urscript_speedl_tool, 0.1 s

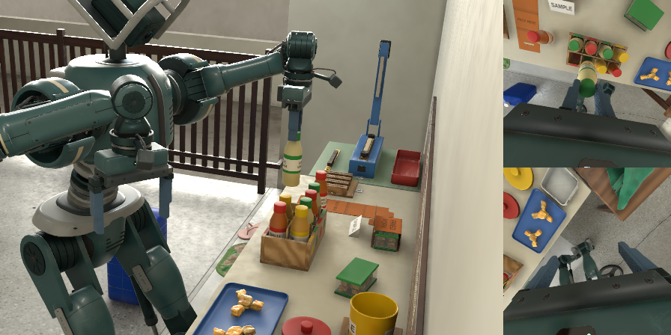R -179 444 931, -1 100 0, -80 -1 -60, 110. L 123 419 1381, 0 100 1, -29 1 -96, 27. Base. Camera 703, 2 35 94, 100 -5 0

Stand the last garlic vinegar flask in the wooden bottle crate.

speedl(in_tool([0.000, 0.000, 0.000, 0.00, 0.00, 0.00]), a=5) # right
rq_move(0) # right
speedl(in_tool([0.005, 0.007, 0.138, 0.00, 0.00, 0.00]), a=5) # left
rq_move(203) # left
set_base([0.000, 0.000, 0.00])
